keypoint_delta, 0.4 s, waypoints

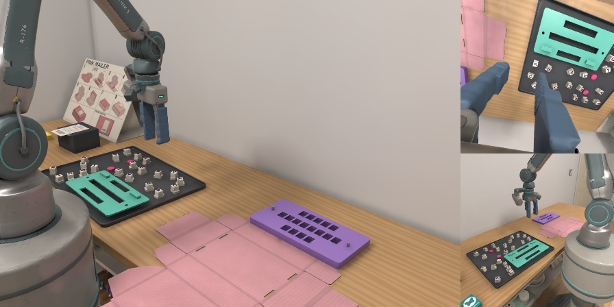R -215 409 1106, 0 100 -1, -68 1 73, 50. Base. Camera 1371, 1 38 92, 100 -2 0

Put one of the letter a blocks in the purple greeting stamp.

R433583575493499537504499464 B500500500
